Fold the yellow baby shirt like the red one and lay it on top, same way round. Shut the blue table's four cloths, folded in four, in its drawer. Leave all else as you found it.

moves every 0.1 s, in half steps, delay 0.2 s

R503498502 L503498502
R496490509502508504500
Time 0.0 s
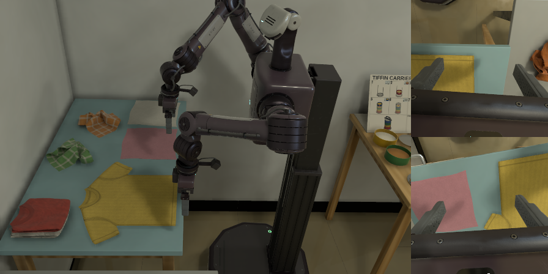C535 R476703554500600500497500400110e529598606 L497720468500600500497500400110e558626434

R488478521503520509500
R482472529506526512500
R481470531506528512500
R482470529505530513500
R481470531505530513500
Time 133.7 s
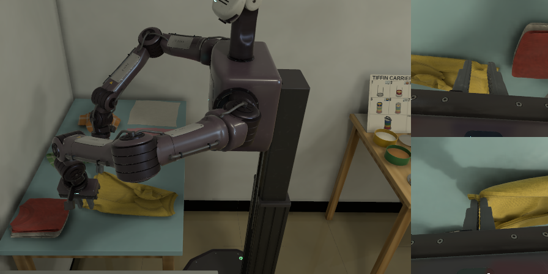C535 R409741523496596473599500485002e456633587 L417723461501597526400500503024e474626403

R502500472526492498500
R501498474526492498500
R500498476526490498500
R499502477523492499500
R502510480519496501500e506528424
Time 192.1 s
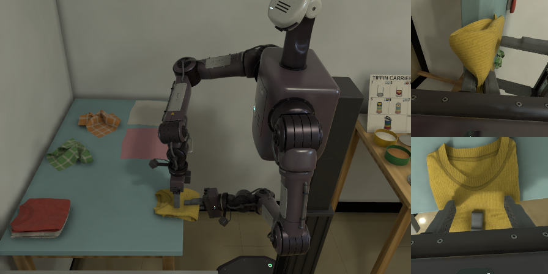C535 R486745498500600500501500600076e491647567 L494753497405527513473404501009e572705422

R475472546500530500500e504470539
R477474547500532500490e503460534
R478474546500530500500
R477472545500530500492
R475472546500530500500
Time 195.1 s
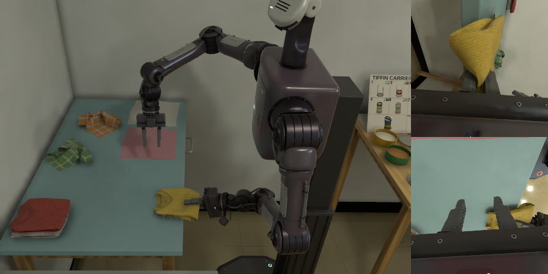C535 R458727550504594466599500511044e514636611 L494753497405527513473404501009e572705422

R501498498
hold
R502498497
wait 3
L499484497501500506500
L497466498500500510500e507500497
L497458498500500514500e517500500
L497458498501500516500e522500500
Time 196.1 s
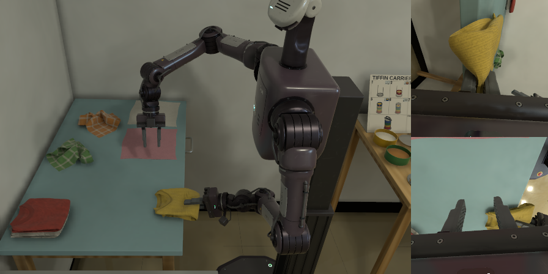C535 R457727550504594466599500511044e514636611 L494751497404525513475403500009e572705421

L488458496501500516500e516498501
L477460494501500513500e501498498
L473462493501500513500
L471464492501500513500
L473462493501500513500
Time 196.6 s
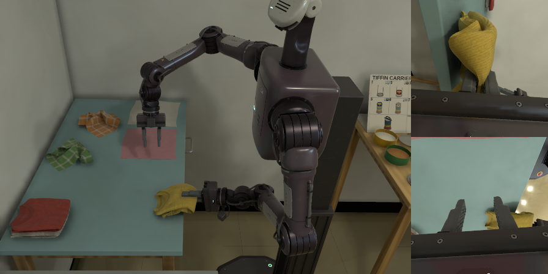C535 R458727550504594466599500511044e514636611 L490740496402513513487401500009e575704421

L475462495501500513500
L476462493501500513500
L474462492501500513500
L465470491499500512500
L459478489499500512500
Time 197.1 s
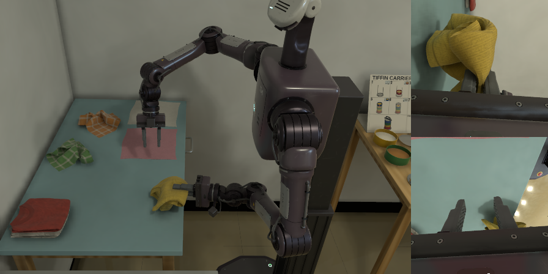C535 R458727550504594466599500511044e514636611 L482730495401502513498400500009e571704419

L456480487500500510500
L456480487500500510500
L457480488500500510500
L457480488500500510500
L459480486502500508500
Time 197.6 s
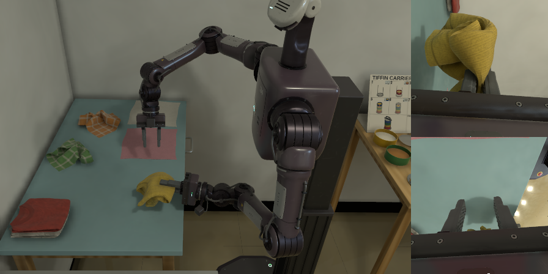C535 R457727549504594466599500511044e514636611 L470724492401493513507400500009e564704419

L457482488502500508500
L459482486500500510500
L462480488500500510500e467498502
L478488492
L493496495501500503500
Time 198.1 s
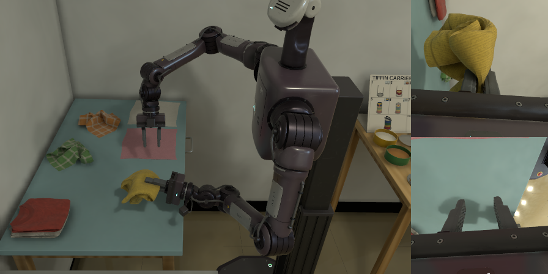C535 R457727550504594466599500511044e514636611 L457719489402484513516401499009e557704419

hold
hold
hold
hold
L502498497
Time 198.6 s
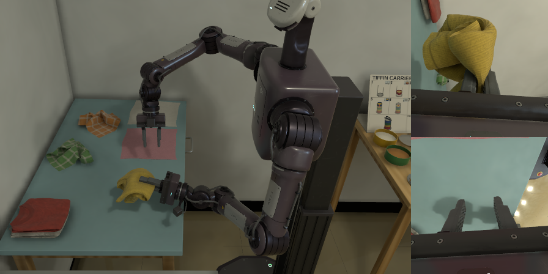C535 R458727550504594466599500511044e515636611 L455718489402483513517401499009e556704419

L503498495
hold
hold
hold
hold
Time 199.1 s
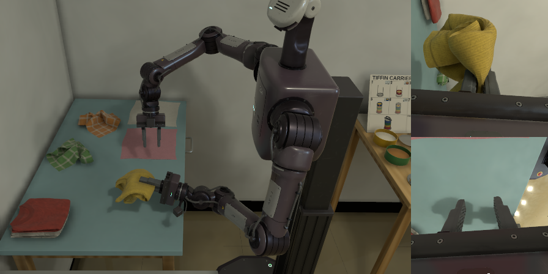C535 R457727549504594466599500511044e514636611 L455719488402483513517401499009e556703418

hold
hold
hold
hold
hold
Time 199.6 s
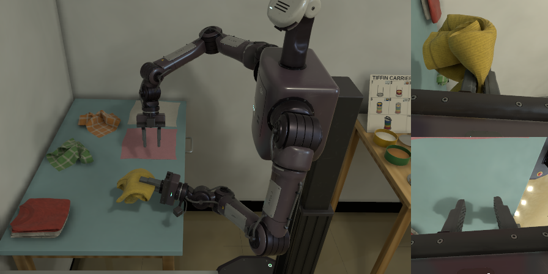C535 R457727550504594466599500511044e514636611 L455719488402483513517401499009e556703418

hold
hold
hold
hold
hold
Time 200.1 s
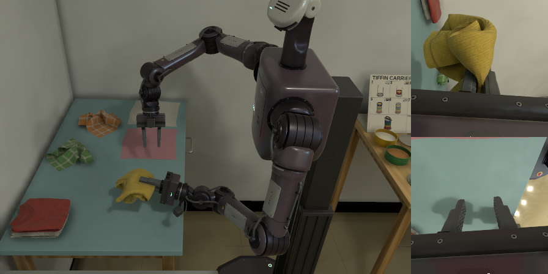C535 R457727550504594466599500511044e514636611 L455719488402483513517401499009e556703418

hold
hold
hold
hold
hold
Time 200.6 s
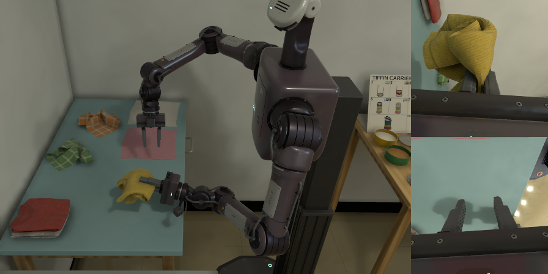C535 R457727550504594466599500511044e514636611 L455719488402483513517401499009e556703418

hold
hold
hold
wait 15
B503499501
B511497504
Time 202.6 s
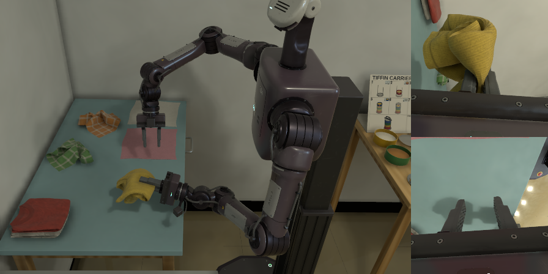C535 R457727550504594466599500511044e514636611 L455719488402483513517401499009e556703418

B522493508
B531491511
B538489513
B543487515
B546486516
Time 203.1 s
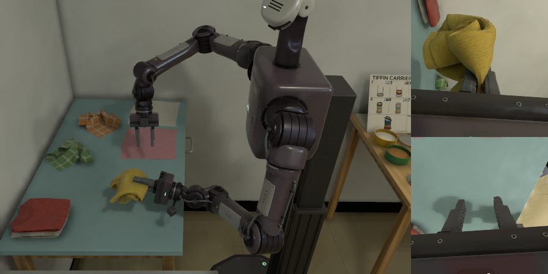C535 R446727549505594466599500514044e497636611 L445718487402483511517401500009e546703421

B546487516
B543488515
R505496496 B538489514
B531491512
B522493508
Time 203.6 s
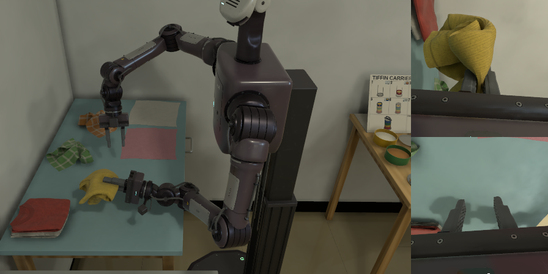C535 R415727546507594466598500520044e467636612 L418719485402483504517401501009e526703425

B513496505
hold
hold
hold
hold
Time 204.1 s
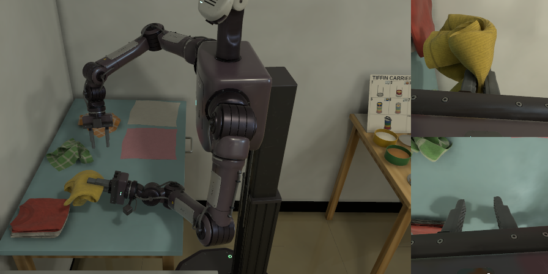C535 R408727545508594466598500522044e458636612 L412719484401483502517401501009e521703425

hold
hold
hold
hold
hold
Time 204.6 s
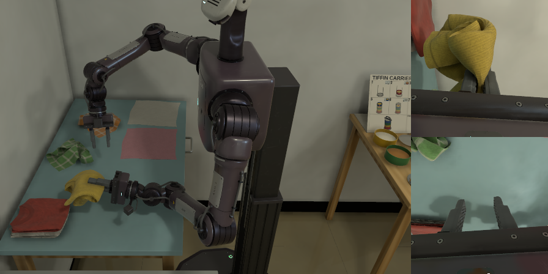C535 R408727545508594466598500522044e458636612 L412719484401483503517401501009e521703426

hold
hold
R488498482493498507500 L478496490500502500500
R475498466485496514503 L458492481
R470496462484496516500 L451492476501504498500
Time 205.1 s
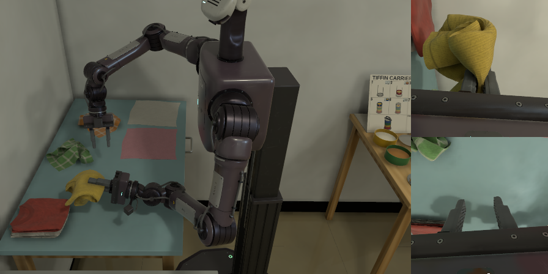C535 R408727544507594466597501522044e458637612 L412719484401483503517401501009e520703425

R470496462483496517504 L451492479501504498500
R470494462483494517500 L454492478501504498500
R472494464483494517500 L454492478501504498500
R473494462483496517500 L453492480
R474496463484496516500 L451492479500504500500
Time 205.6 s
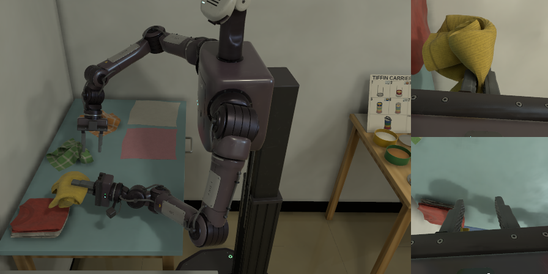C535 R399726534495587451595520526048e458640612 L398717478401485506515401500009e513701422

R473498465484498509500 L451496483
R476504469486502500500 L449502486500502500500
R476506471485502497500 L448502491500502500500
R478506472483502496500 L448500491500502500500
R478504472483502496500 L449500489500502500500
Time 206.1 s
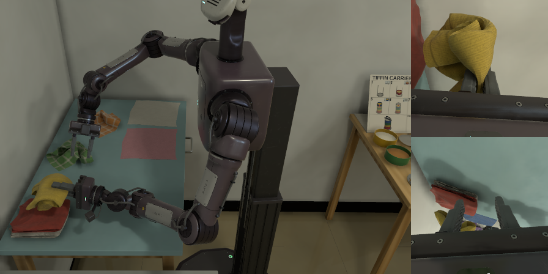C535 R391727525489579439593530523048e456644608 L383717474401486509514401500009e505699424

R478504472485502497500 L449502489500504500500
R476506471485502497500 L449502489
R479506474486502495500 L452500489
R489502485492502497500 L473500493
R499498494497502501500 L494498498
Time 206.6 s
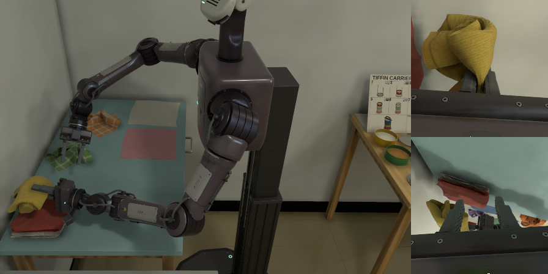C535 R383729518491569428594529517048e452650601 L368717471402486511514401499009e495697429

L504496498499500502500
hold
L504498498
hold
hold
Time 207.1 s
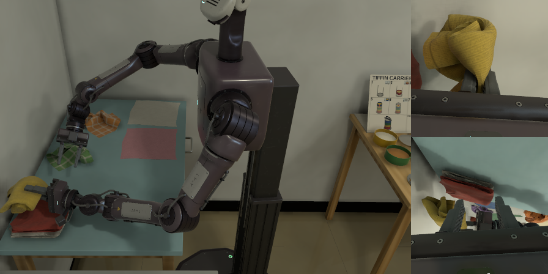C535 R383729517491567426594529515048e452650601 L365718471402486511514401500009e495696430

hold
hold
hold
hold
hold
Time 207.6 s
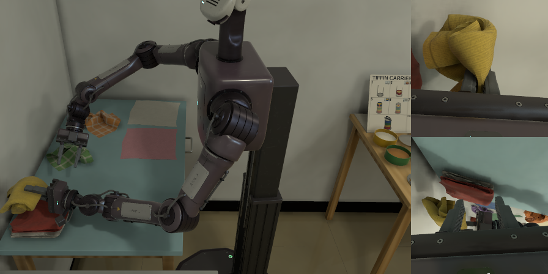C535 R382729517491567426594529515048e452650601 L365718471402486511514401500009e495696430

hold
hold
hold
hold
hold
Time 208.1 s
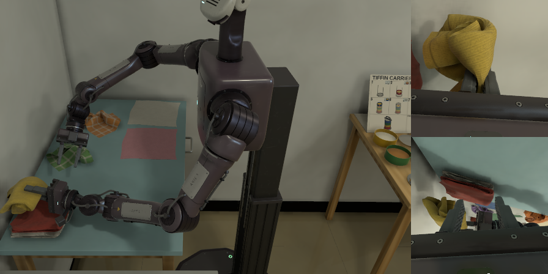C535 R382729517491567426594529515048e452650601 L365718471402486511514401500009e495696430

hold
hold
hold
hold
hold
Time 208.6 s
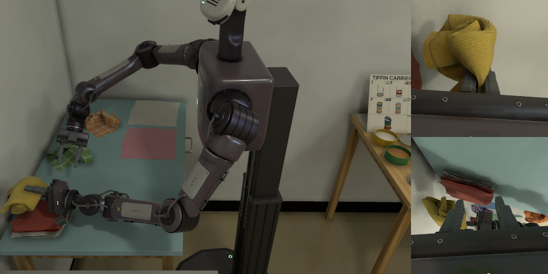C535 R382729517491567426594529515048e452650601 L365718471402486511514401500009e495696430

hold
hold
hold
hold
hold
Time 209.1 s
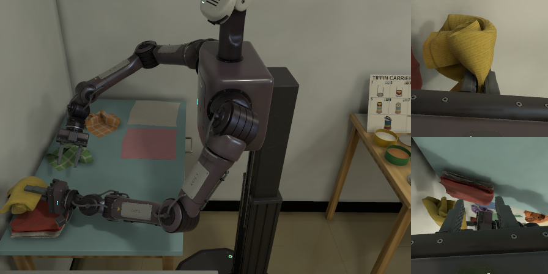C535 R382729517491567426594529515048e452650601 L365718471402486511514401500009e495696430

hold
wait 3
L501506498501500498500
L498514499501500496500
L498516499500500493500
L498514499500500493500
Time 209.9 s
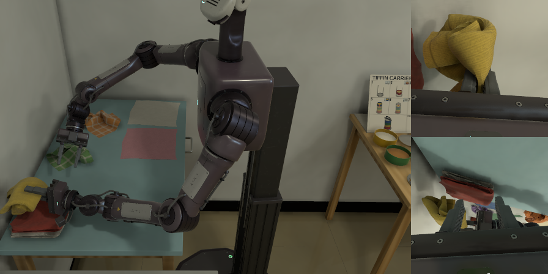C535 R382729517491567426594529515048e452650601 L365720471401489511511401500009e494696430

L498514499500500493500
L500516500500500493500
L506514499499500494500
L513510499501500496500
L516508499501500496500e500496490
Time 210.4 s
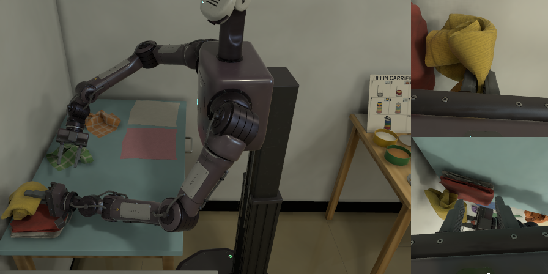C535 R382729517491567426594529515048e452650601 L364724471401495511505400500009e494696430

L514506500499500497500e498496492
L516506499499500497500e505500493
L520510499500502493500e510502492
L520510499e510500492
L521510498501500496500
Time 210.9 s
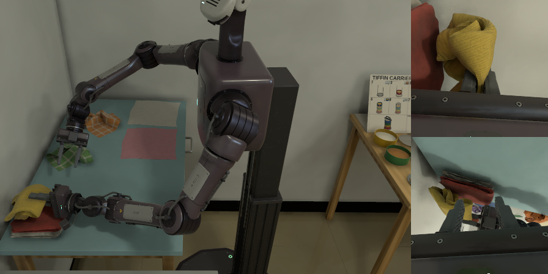C535 R382729517491567426594529515048e452650601 L368727471401500512500400500009e497696427

L520512499500500493500
L519508501499500494500
L513504499499500497500
hold
hold
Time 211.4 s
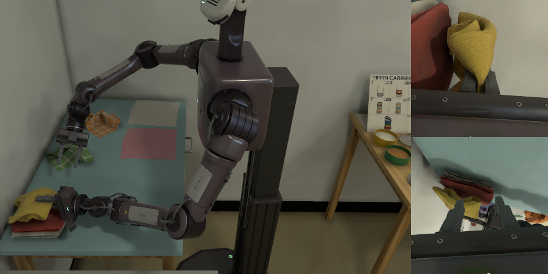C535 R382729517491567426594529515048e452650601 L372730471401505512495400500009e499697424

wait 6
L510504500499500497500
L517510500500500493500
L520514499500500493500
L518510498500500493500
L518512498500500493500
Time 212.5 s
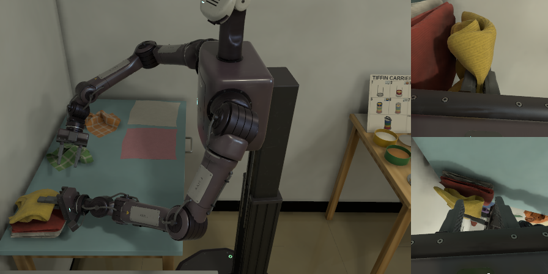C535 R382729517491567426594529515048e452650601 L374732472401508512492400500009e501697423

L519512501500500493500
L516514501500500493500
L514514500499500494500
L513514499501500496500
L513514499501500496500
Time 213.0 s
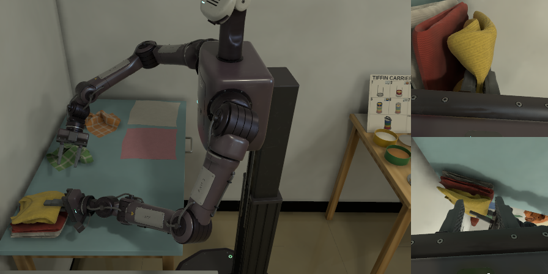C535 R382729517491567426594529515048e452650601 L379736472402515512485401500009e504697421

L508508498
hold
L503500499
hold
hold
R492494470504500501495
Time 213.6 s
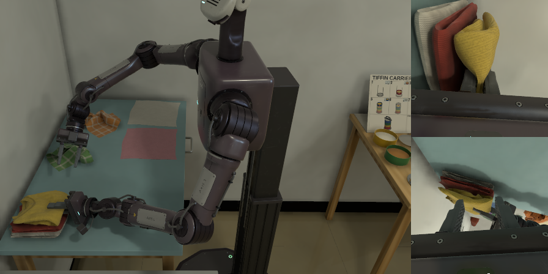C535 R382729517491567426594529515048e452650601 L380738472402517512483401500009e504698421

R482492441508502503488
R478490429509502504500
R477492431511502505481e467490436
R479490432511502505500
R479490435509502504492
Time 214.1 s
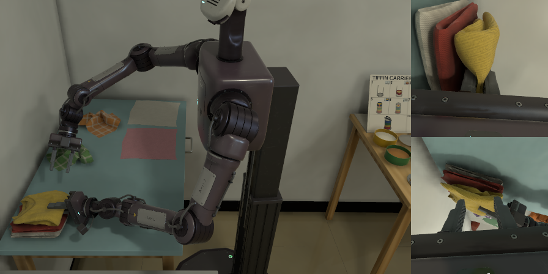C535 R377728501488572432594531517029e446649590 L380738472402517512483401500009e504698421

R479490435509504504500
R479494435509504504500
R483508437506502502500
R486522439
R486532442
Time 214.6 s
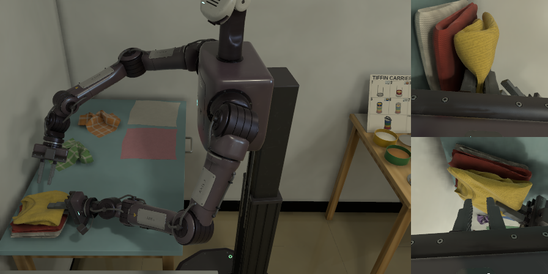C535 R370728483485577437593531517022e440648570 L380738472402517512483401500009e505698421

R489532449
R495526468
R501518491
R505518503
R505518503
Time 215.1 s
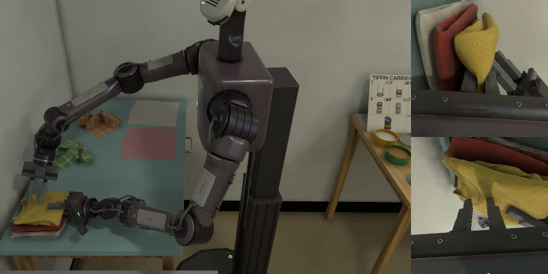C535 R368735473486577438593531517022e442653551 L380738471402517512483401500009e505698421

R504518501
R504518501
R506512502
hold
hold
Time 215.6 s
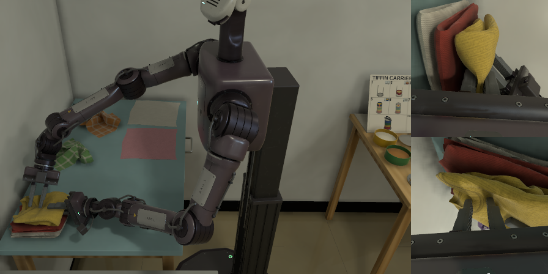C535 R368739473485576437593532517022e443656547 L381739472402518512482402501009e504698421

R505506503502500501500
L502496501500500500510
L502494501
L502492501500500500511
L502490501
L502492501500500500510
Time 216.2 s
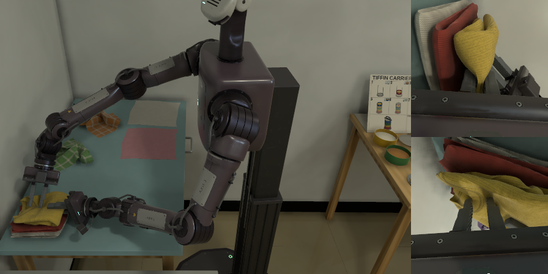C535 R368739473486576437593532517022e443656546 L380738472402518512482402501020e504698421

L502494501
L502494501
hold
L502498501
L514496500
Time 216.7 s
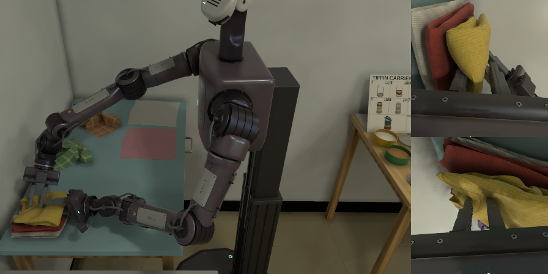C535 R368739473485576437593532517022e443656546 L380736472402518512482402500030e504697420

L528494498
L534494497
L534492497
R505506503 L534492497
L534492497
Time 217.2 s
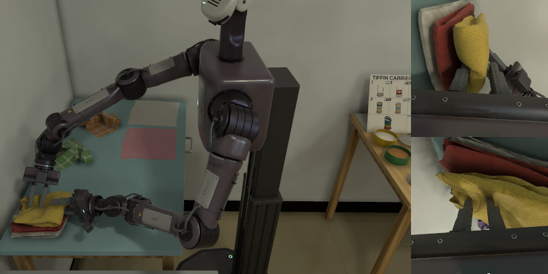C535 R368739473485576437593532517022e443656546 L388735471402518512482402501030e509697417

L538494497
L541492497
L544492496
L541492497
L526494498
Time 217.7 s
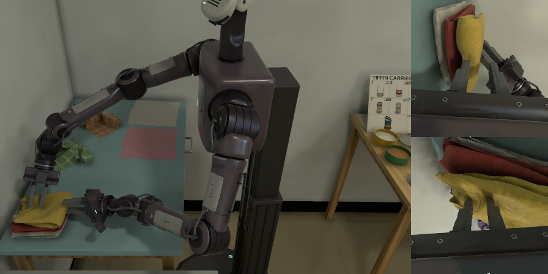C535 R368739473485576437593532517022e443656546 L398733470402518512482402500030e516696411

hold
L502500501
hold
hold
hold
L499500502
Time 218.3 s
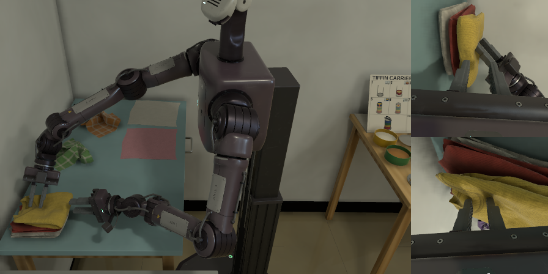C535 R368739473485576437593532517021e443656546 L401733469402518512482402500030e519696410

L498500503
hold
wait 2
R508484513 L507490497501498496500
R514460522 L513482492498498492500
R513444526 L514478490500500490500e501480474
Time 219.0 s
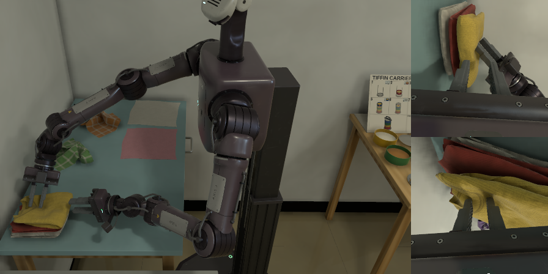C535 R368739473485577437593532517021e443655549 L401733470402518511482402500030e519696410

R515442527500502500503 L515478493500500490500
R520454538502510497503 L507478493501502488500
R524470550506520492500e499480565 L500480490501502488500
R522476556508526488500 L495480489501502488500
R524478557508526488505 L497482491500502486500
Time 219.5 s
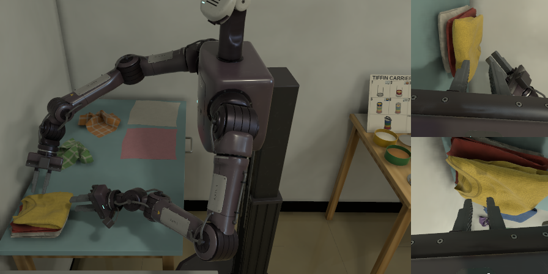C535 R371727482483578440595530512022e440648571 L403727467405528512472404500030e519690403

R524476557508526491500 L495482489500502486500
R524478557508526491500 L497482491501502488500
R524478557508526488500 L497480491501502488500
R523478555508524488503 L498480489499502487500
R523478555508524491500 L497480491500502486500
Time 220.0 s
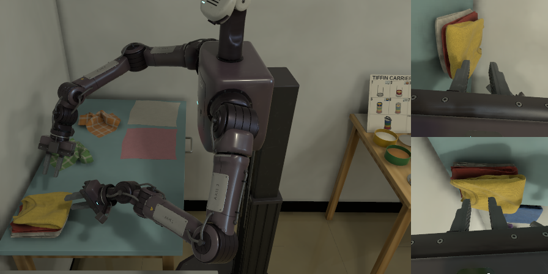C535 R377721497477584451597520489027e444645586 L402723464409540513460408500030e518685398

R524478557508526491500 L496482488502502487500
R524476557508526488500e511478530 L498482489501502488500
R525478556508526488503 L498482492499502487500
R525478556510526490500 L497480491499502487500
R526478557510526490500 L496480488501502488504
